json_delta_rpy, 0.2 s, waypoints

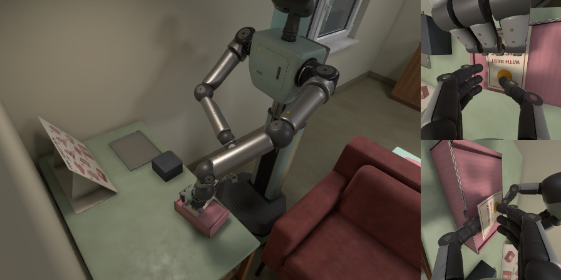R 579 185 874, 78 23 -58, 56 14 82, 25, tips 0 -24 144, 23 19 147, 0 19 146, -23 18 146. L 655 186 872, -8 -46 -89, -16 88 -44, 29, tips 0 24 145, 23 -23 146, 0 -23 146, -23 -23 146. Base. Camera 1029 762 1824, -46 -60 -65, -82 56 7

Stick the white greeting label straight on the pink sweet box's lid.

{"right": {"position": {"x": -1.4, "y": -0.1, "z": -0.7}, "rotation": {"roll": -0.1, "pitch": 0.2, "yaw": 0.0}, "grip": 0.19, "thumb": {"thumb_x": 0.0, "thumb_y": 0.8, "thumb_z": 0.9}, "index": {"index_x": 0.0, "index_y": 0.1, "index_z": 0.0}, "middle": {"middle_x": 0.0, "middle_y": -0.5, "middle_z": 0.8}, "ring": {"ring_x": 0.0, "ring_y": 0.1, "ring_z": -0.1}}, "left": {"position": {"x": -0.1, "y": 0.5, "z": -2.3}, "rotation": {"roll": -0.1, "pitch": -0.1, "yaw": 0.0}, "grip": 0.28, "thumb": {"thumb_x": 0.0, "thumb_y": 6.0, "thumb_z": 1.0}, "index": {"index_x": 0.0, "index_y": -0.1, "index_z": 0.1}, "middle": {"middle_x": 0.0, "middle_y": -0.1, "middle_z": -0.1}, "ring": {"ring_x": 0.0, "ring_y": -0.1, "ring_z": 0.0}}, "base": {"forward": -0.1, "left": -0.1, "turn_left": 0.0}}
